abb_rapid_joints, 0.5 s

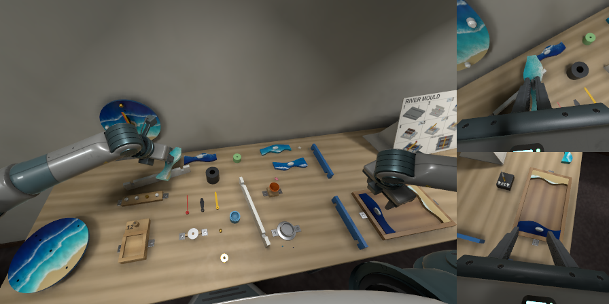R joints 36 91 -67 135 -134 90 137, 339 -586 121, 6 -50 -86, -99 -11 0, 69. L joints 61 43 -72 122 -133 80 53, 607 148 148, 45 -18 -87, -37 -93 1, 12. Torso joints 828. Base. Camera 131 -14 700, 65 -10 -76, -16 -99 0
T_ROB_R: MoveAbsJ [36.3,90.5,-66.8,135.1,-134.4,90.4,137.1], vmax, fine, tool0;
T_ROB_R: g_MoveTo 68.9;
T_ROB_L: MoveAbsJ [60.8,43.1,-72.5,121.8,-132.5,79.9,52.9], vmax, fine, tool0;
T_ROB_L: g_MoveTo 12.2;
Set_torso [827.6];
Set_base [0.0,0.0,0.0];

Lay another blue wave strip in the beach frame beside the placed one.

T_ROB_R: MoveAbsJ [44.3,69.3,-64.0,140.4,-137.0,110.5,127.7], vmax, fine, tool0;
T_ROB_R: g_MoveTo 73.9;
T_ROB_L: MoveAbsJ [59.3,55.8,-70.7,121.7,-127.3,71.4,43.5], vmax, fine, tool0;
T_ROB_L: g_MoveTo 0.3;
Set_torso [828.6];
